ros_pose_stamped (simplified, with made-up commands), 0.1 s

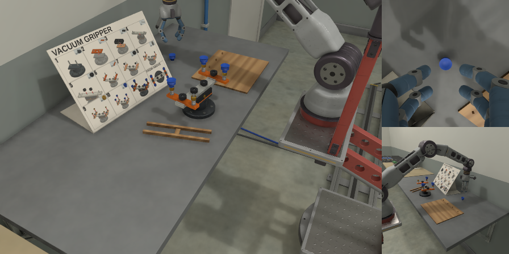R 987 -85 114, 0 0 -100, -71 -71 0, 41, tips 18 -29 146, 18 29 147, -18 29 147, -18 -28 147. Base. Camera 269 1074 750, 36 -67 -65, -88 -47 0
pose: {position: {x: 0.9871, y: -0.0845, z: 0.1139}, orientation: {x: 0.923, y: -0.384, z: -0.002, w: 0.000}}
gripper: {position: 0.0415}
thumb: {thumb_x: 0.0184, thumb_y: -0.0287, thumb_z: 0.1463}
index: {index_x: 0.0184, index_y: 0.0288, index_z: 0.1467}
middle: {middle_x: -0.0184, middle_y: 0.0291, middle_z: 0.1466}
ring: {ring_x: -0.0184, ring_y: -0.0284, ring_z: 0.1467}
base: {forward: 0.0000, left: 0.0000, turn_left: 0.000}

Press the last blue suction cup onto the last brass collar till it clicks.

pose: {position: {x: 0.9871, y: -0.0845, z: 0.0767}, orientation: {x: 0.923, y: -0.384, z: 0.001, w: 0.001}}
gripper: {position: 0.0419}
thumb: {thumb_x: 0.0184, thumb_y: -0.0288, thumb_z: 0.1467}
index: {index_x: 0.0184, index_y: 0.0287, index_z: 0.1468}
middle: {middle_x: -0.0184, middle_y: 0.0288, middle_z: 0.1466}
ring: {ring_x: -0.0184, ring_y: -0.0287, ring_z: 0.1467}
base: {forward: 0.0000, left: 0.0001, turn_left: 0.000}
